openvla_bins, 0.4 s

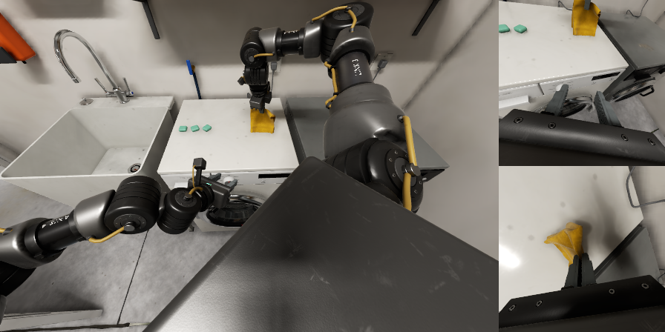R 58 -257 759, 16 28 95, 36 -91 20, 3. L -76 45 538, 34 -23 91, 91 32 -26, 50. Camera 556, 0 -61 -79

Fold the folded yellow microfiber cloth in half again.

129 127 128 129 128 128 5 128 128 128 128 128 128 116
